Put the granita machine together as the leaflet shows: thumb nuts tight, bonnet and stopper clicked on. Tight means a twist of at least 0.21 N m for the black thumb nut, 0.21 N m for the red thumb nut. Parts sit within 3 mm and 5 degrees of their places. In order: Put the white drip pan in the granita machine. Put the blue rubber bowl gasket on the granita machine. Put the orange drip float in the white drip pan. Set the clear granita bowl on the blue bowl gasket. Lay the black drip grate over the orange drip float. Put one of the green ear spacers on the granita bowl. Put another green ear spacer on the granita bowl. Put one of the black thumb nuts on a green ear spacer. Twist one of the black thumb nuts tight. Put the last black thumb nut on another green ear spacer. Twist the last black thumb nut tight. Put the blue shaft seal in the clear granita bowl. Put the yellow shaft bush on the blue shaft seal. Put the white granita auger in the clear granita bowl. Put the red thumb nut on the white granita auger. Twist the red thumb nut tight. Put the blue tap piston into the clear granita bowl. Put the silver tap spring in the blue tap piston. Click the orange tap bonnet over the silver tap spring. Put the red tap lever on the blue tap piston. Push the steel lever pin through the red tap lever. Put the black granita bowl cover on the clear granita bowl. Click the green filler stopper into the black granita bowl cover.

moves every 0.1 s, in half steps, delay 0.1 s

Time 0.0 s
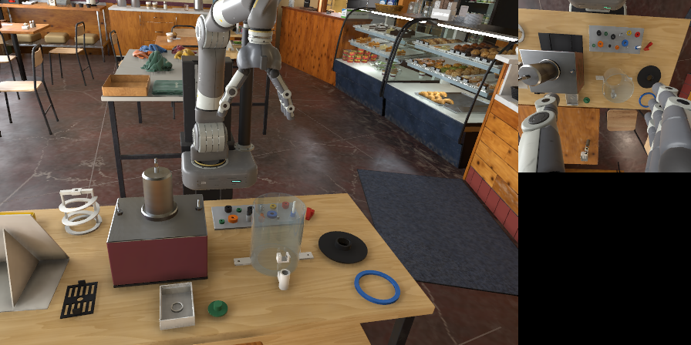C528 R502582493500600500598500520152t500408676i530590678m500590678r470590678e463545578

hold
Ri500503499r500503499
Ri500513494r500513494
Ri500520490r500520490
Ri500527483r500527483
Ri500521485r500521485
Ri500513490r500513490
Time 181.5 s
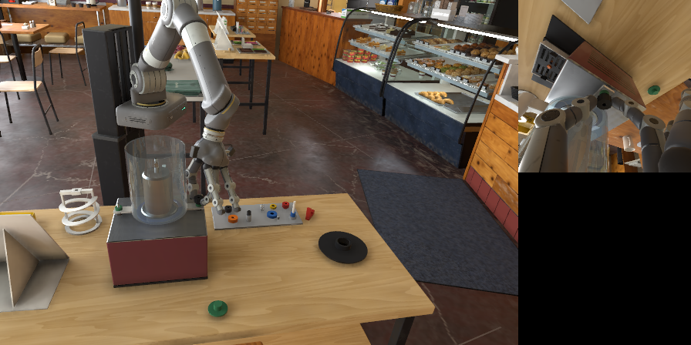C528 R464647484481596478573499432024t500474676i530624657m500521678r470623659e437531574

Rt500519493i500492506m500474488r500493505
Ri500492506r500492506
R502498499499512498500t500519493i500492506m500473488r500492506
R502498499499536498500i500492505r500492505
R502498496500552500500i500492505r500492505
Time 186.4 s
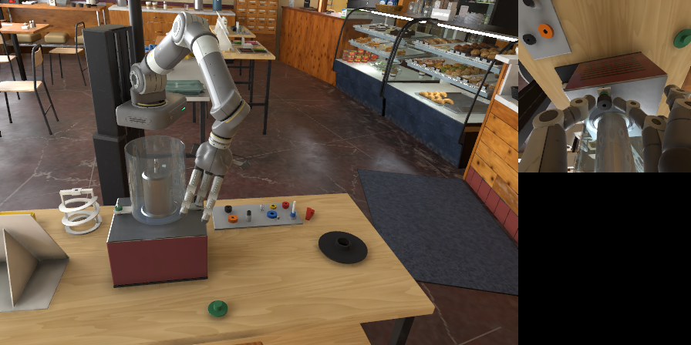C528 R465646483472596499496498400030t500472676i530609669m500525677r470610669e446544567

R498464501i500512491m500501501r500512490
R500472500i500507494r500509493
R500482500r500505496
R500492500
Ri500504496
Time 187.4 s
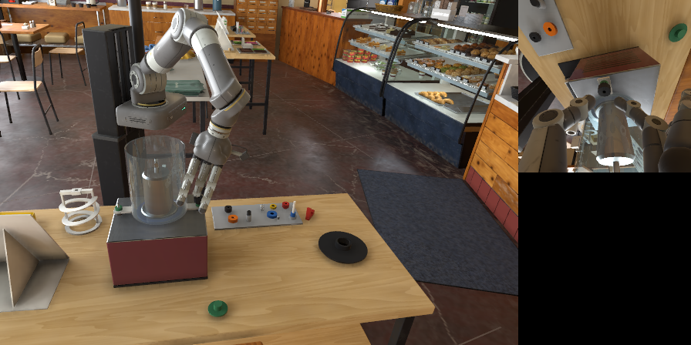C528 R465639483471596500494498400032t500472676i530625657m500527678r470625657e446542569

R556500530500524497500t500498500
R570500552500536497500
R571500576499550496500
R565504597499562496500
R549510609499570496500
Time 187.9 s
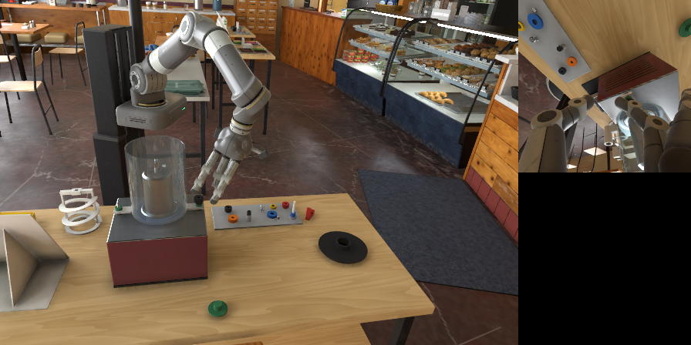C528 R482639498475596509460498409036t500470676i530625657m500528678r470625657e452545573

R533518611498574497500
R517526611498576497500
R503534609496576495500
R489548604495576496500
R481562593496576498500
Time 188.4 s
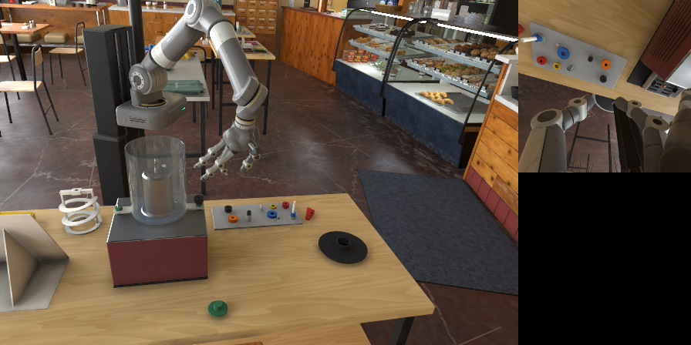C528 R488646529489598519409498459036t500469676i530625657m500528678r470625657e454533590

R475578570497570500500
R471590545497562500500
R477594513497552500500
R485588487497542500500
R493574475497530500500
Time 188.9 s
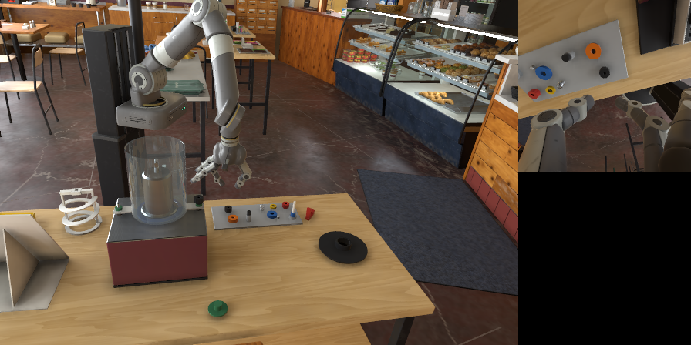C528 R482670541502598519402498518036t500469676i530625657m500528678r470625657e457533597

R497560477497520500500
R500542487497510500500
R500526497
R501512502
R500504500500500500500
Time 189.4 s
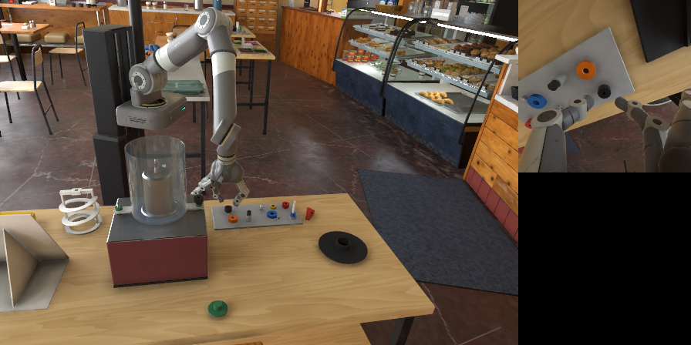C528 R482683538504598517405498531036t500469676i530625657m500528678r470625657e463542591

R500500500
hold
hold
R500508500
R500518500
R500526500
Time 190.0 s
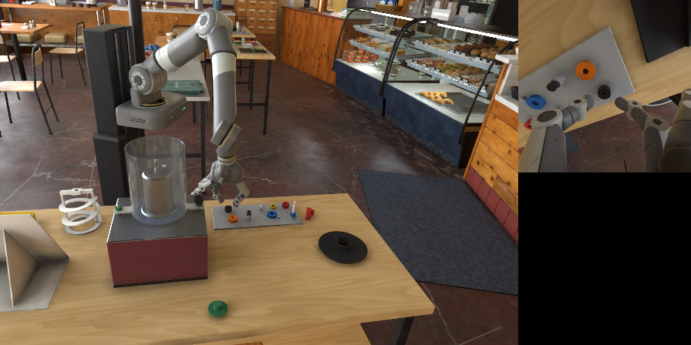C528 R482684538504598517405498532036t500469676i530625657m500528678r470625657e463543591

R500530500
R500524500
R500514500
R500506500
hold
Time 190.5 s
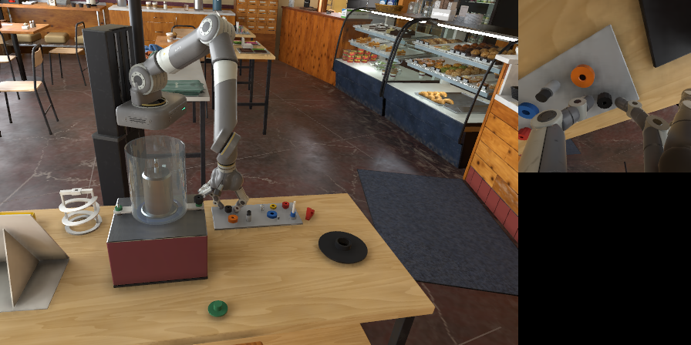C528 R482690538504598517405498531036t500469676i530625657m500528678r470625657e465547589

hold
Rt500504500m500495500
Rt500510500m500494500
Rt500505500m500494500
Rt500505500m500494500
Rt500501500m500497499
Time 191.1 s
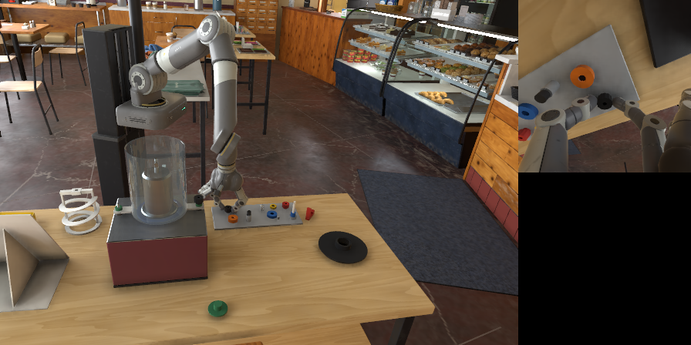C528 R482691538504598517405498532025t500476676i530625657m500523678r470625657e465547589

Rt500504499i500497502m500494498r500497502
Rt500507498i500493506m500490496r500493506
Rt500508497i500493506m500489496r500493506
Rt500508497i500492506m500488496r500492506
Ri500492506r500492506
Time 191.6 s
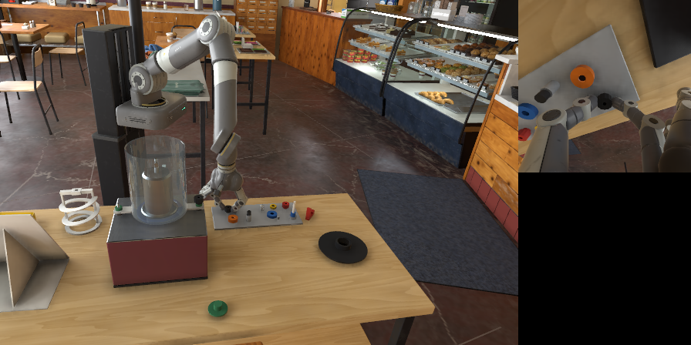C528 R482691538504598517405498532022t500477676i530619662m500521678r470619662e465547589

Ri500492506r500492506
Ri500492505r500492505
Ri500492505r500492505
R500496500i500492505r500492505
R497482500i500492505r500492504
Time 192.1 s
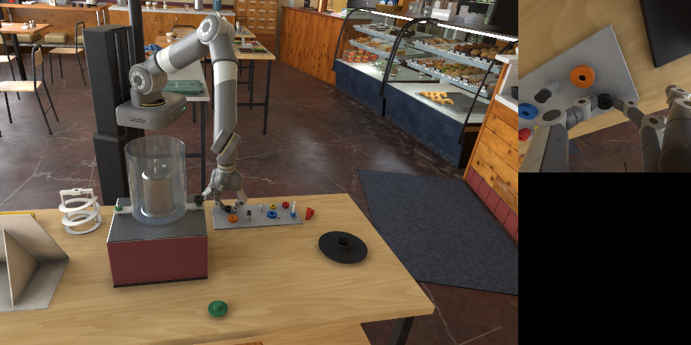C528 R482691538504598517405498532021t500477675i530607670m500521678r470606670e465547589

R493464500500502500500
R476440501500506500500
R452424504500512500500i500499500r500496502
R425420505500516500500
R404424503500520500500e434430513
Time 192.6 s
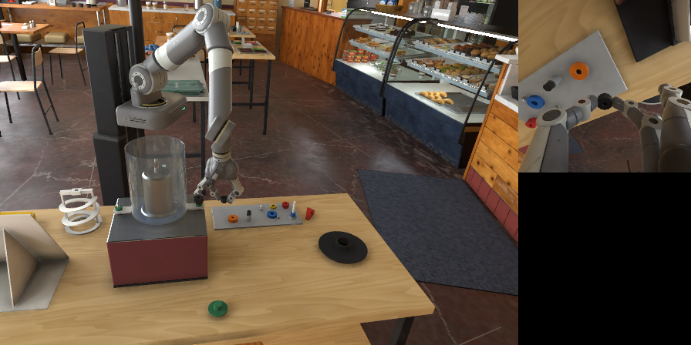C528 R476678538505599516407499536021t500477675i530599675m500521678r470598675e460538593

R393430499503524500500i500498501
R390434492503528500500
R389438487501528502500
R390440482501530502500
R391440473501532502500
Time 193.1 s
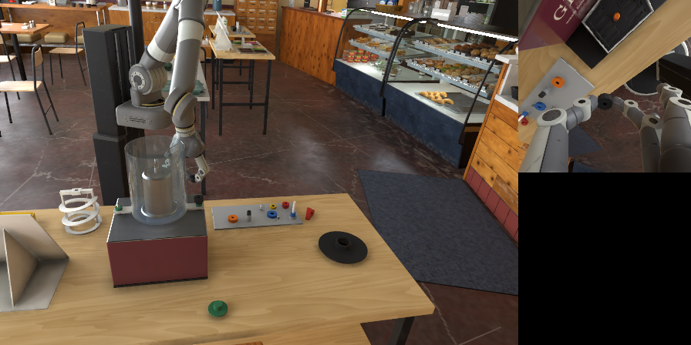C528 R448659537510598514418500557021t500477675i530597676m500521678r470595676e441520597

R392442462502532503500
R397444451502532503500
R402446439501532502500
R410450426501532502500
R420456413501532502500
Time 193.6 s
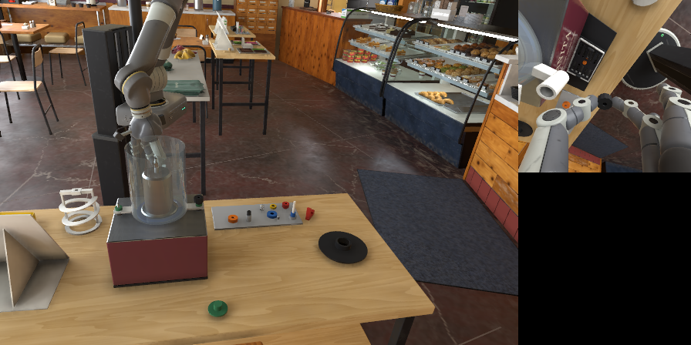C528 R419642526514598512440499580021t500477675i530597676m500521678r470595676e429515594

R437464399500530500500
R452470388498528501500
R471482381498528501500
R490494379500526500500
R509506387500520500500
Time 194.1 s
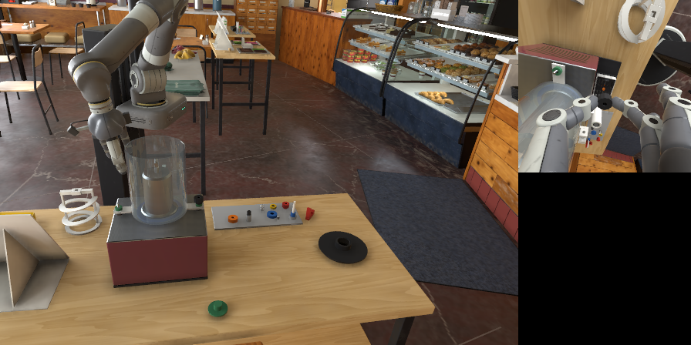C528 R403633497516598508465498594021t500477675i530597676m500521678r470595676e429526574

R520516401497516500500
R525528428496512501500
R527534454497508500500
R518532478
R505526494496502498500
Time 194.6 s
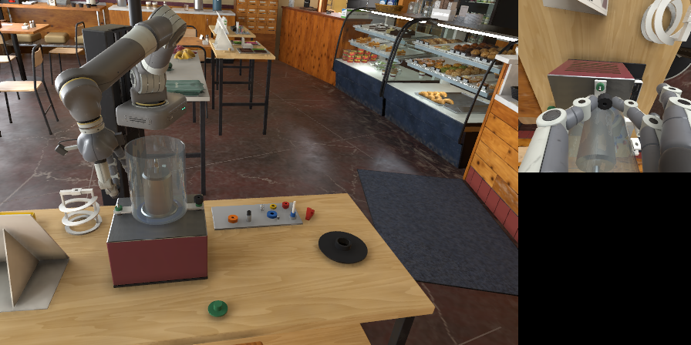C528 R407638473516598507479497598021t500477675i530597676m500521678r470595676e429542557

R500514500
R501504502
hold
hold
hold
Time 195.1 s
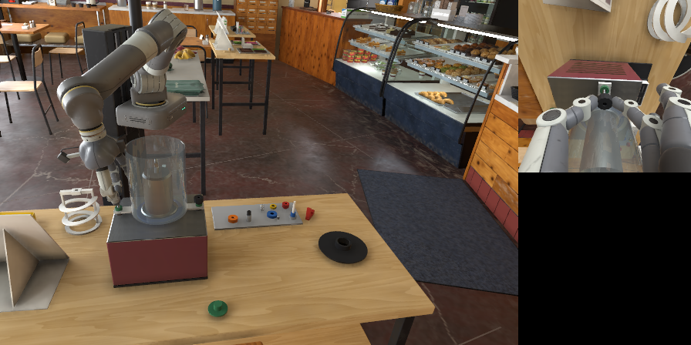C528 R408642472517598505480498598021t500477675i530597676m500521678r470595676e430544556

R502502499
R503508500
R503514500
R500516500
R499516498
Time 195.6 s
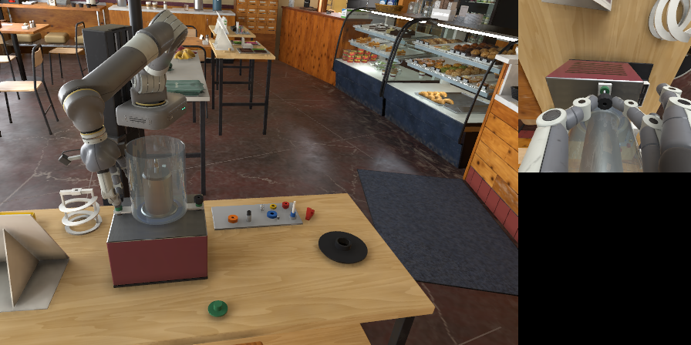C528 R408644472517598505480498598021t500477675i530597676m500521678r470595676e430544556

R500514500
R500508500
hold
hold
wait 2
R501500502501500502500t500504499m500494498
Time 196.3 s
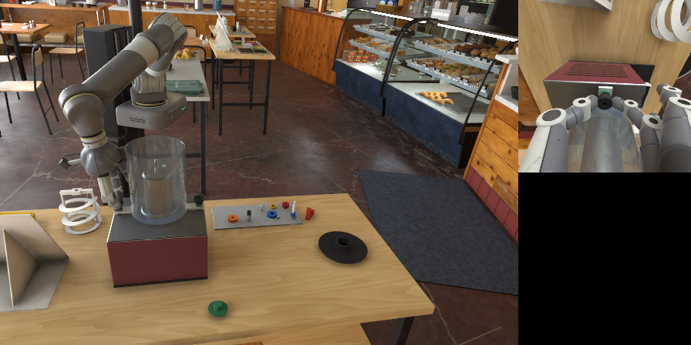C528 R408646472517598505480498598021t500477675i530597676m500521678r470595676e431546555

Rt500501500m500499500
Rt500499500m500502500
Rt500497500m500503500
hold
hold
hold
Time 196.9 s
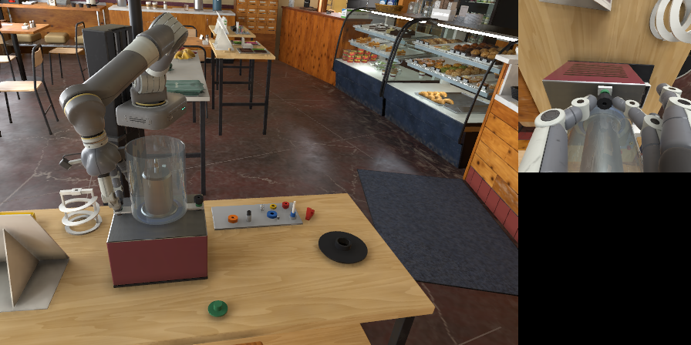C528 R408646472517598506480498598027t500474676i530597676m500524678r470595676e431546555

Ri500511494m500501500r500511494
R492500499501500494500t500499500i500517490r500517491
R479502499501500484500i500516490r500522486
R472502499503500480500i500515490r500515489
R474502500505500481500t500499500i500512490r500511491
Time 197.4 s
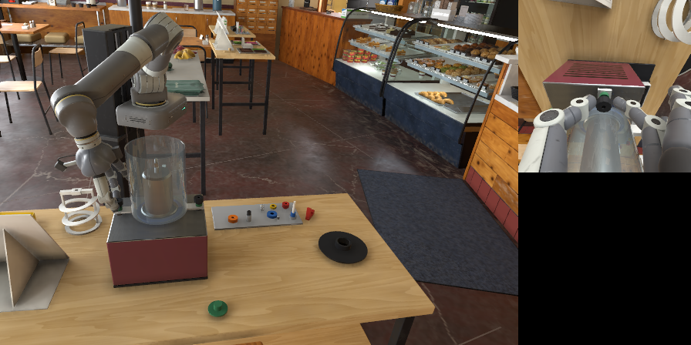C528 R405647472524597506480499598029t500473676i530613666m500525678r470614665e427546554

R487502493503500488500i500509493r500507494
R500502477501500494500i500505495r500505496
R517500479
R532500496
R543500507499500498500i500505496
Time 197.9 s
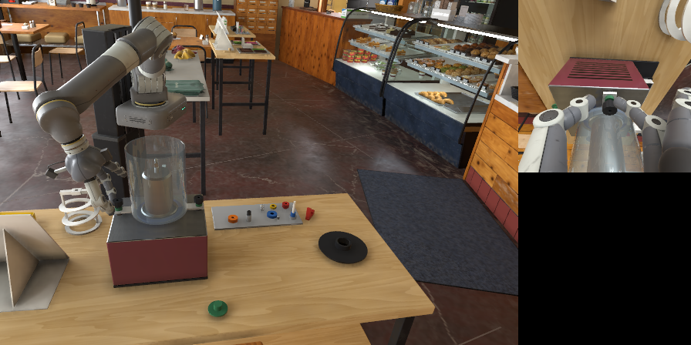C528 R405647469531595509480498598032t500472676i530620661m500527678r470624657e420549548

R555500503i500505496
R540500512m500494499
R505500539m500493499
R479496544m500498499
R465496517
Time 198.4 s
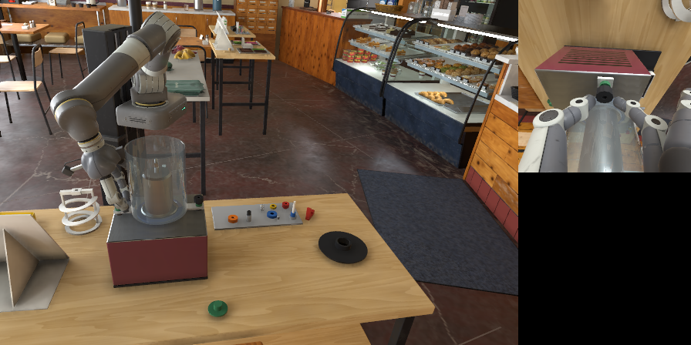C528 R412647475532595508479499598029t500472676i530624657m500525678r470624657e426545553

R456500496m500501500
R443502498t500505499
R455502491t500507499
R489502466t500510498
R523502457
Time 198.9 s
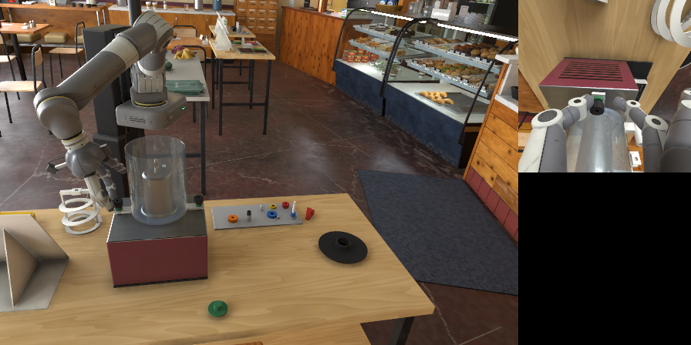C528 R402647473532594508480499598032t500470676i530624657m500525678r470624657e421545551

R538504483t500501499
R544498504t500499500
R552498502m500496500
R539502511m500494499
R505502539m500493499e509468528
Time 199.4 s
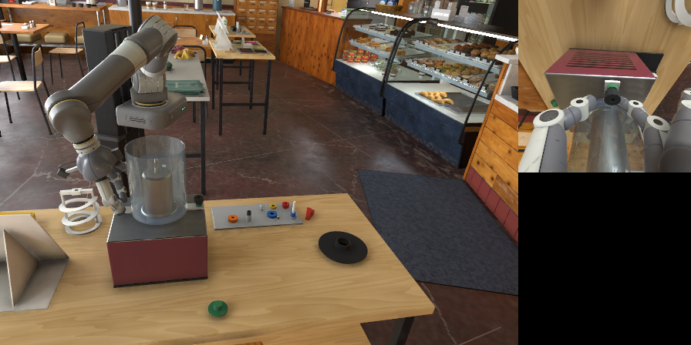C528 R413647470532595508479498598032t500473675i530624657m500529679r470624657e424548550

R479496544m500498499
R465496520
R456502496t500501500m500501500
R442502497
R453502491t500507499
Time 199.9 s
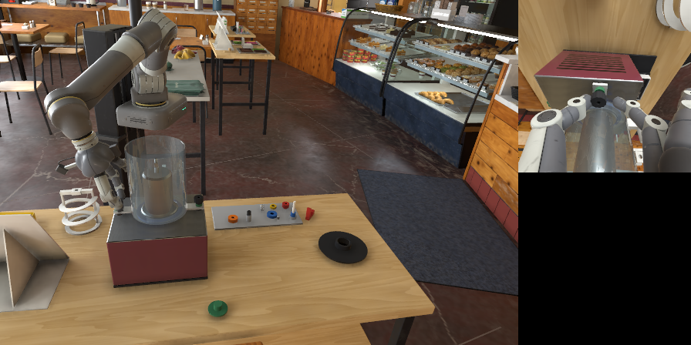C528 R407647475532594508479499598036t500466677i530624657m500525678r470624657e423543553

R488502464t500510498
R523502457
R538504483t500501499
R544498504t500499500
R554498501
